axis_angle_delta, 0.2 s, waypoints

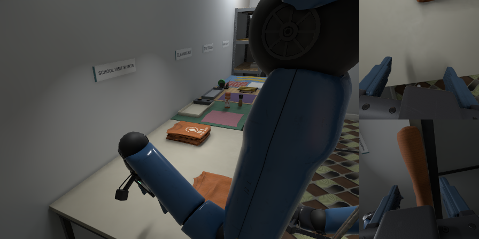R 376 -82 5, 81 58 -4, -4 -2 -100, 71. L 443 272 141, 14 -25 -96, -96 -27 -7, 94. Base. Camera -71 446 619, 82 -43 -37, -47 -88 -3

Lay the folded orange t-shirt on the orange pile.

right position: 0.6 0.4 -0.1; rotation: 0.55 -0.84 -0.01 0.7
left position: 0.0 0.0 0.0
base: 0.0 0.0 0.0
